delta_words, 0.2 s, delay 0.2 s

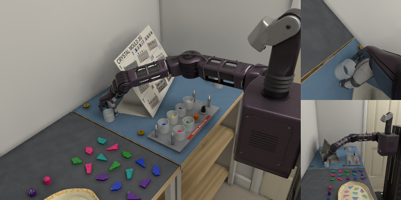R -225 724 969, 0 100 0, -88 0 47, 38, tips 13 4 104, 12 74 105, 5 36 62, -8 34 55, -18 33 50. Base. Camera 759, -3 57 82, 100 6 0

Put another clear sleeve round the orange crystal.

R left 1 near 1 tipaway 0 close 6t499505500i500496500m500500500r500500499l500500500 B500500500
